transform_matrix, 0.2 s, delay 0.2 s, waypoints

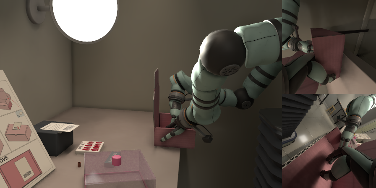R 468 -143 798, 18 -4 -98, -1 100 -5, 30, tips 12 18 104, 18 61 106, 4 61 105. L 492 -26 810, 73 3 -68, -5 100 0, 17, tips 12 -27 103, 18 -58 106, 3 -55 106. Base. Camera 424 883 1120, 16 -97 -17, -99 -17 3
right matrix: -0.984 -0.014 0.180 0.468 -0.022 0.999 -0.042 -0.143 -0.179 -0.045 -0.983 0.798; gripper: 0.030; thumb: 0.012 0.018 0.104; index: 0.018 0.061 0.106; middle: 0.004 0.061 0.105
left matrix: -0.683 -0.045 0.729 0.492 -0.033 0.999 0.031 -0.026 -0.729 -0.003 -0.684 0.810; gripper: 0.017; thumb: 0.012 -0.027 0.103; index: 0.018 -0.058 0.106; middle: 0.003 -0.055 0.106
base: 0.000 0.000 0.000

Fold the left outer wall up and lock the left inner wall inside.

right matrix: -0.984 -0.015 0.179 0.467 -0.027 0.997 -0.066 -0.147 -0.178 -0.069 -0.982 0.790; gripper: 0.027; thumb: 0.012 0.019 0.105; index: 0.019 0.054 0.104; middle: 0.004 0.060 0.105
left matrix: -0.684 -0.049 0.728 0.494 -0.036 0.999 0.033 -0.024 -0.729 -0.004 -0.685 0.815; gripper: 0.000; thumb: 0.016 -0.061 0.084; index: 0.017 -0.028 0.092; middle: 0.004 -0.038 0.098
